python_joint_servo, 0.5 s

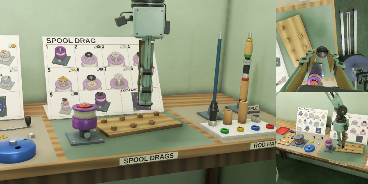R joints 53 46 109 -1 25 54, 473 -597 924, 0 -1 -100, -96 28 0, 43. Torso joints 221. Camera -459 -206 1170, 90 -36 -23, -36 -93 4
arm.servo_j([0.930, 0.803, 1.896, -0.015, 0.434, 0.939])
arm.gripper.move(0.043)
torso.move(0.221)

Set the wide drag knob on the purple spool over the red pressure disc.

arm.servo_j([0.846, 0.762, 1.975, 0.004, 0.402, 0.628])
arm.gripper.move(0.030)
